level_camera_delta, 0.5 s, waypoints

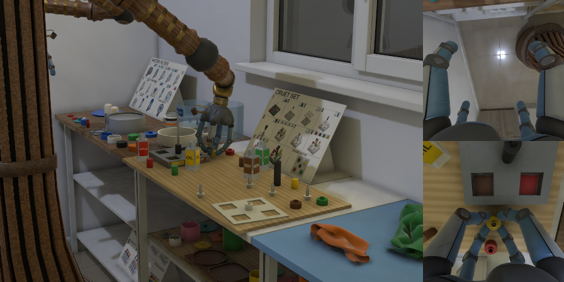R 1 658 2390, -17 98 -10, 26 14 96, 29, tips 0 -23 178, 25 0 178, 0 25 178, -24 0 178. L -772 389 2688, 0 100 0, 94 0 -33, 195, tips 0 110 179, 110 0 179, 0 -110 179, -110 0 179. Base. Camera 698, 0 25 97, 100 0 0

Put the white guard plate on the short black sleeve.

R544502444500500500485t500507497i489500494m500490495r511500494 L501499499 B500500500
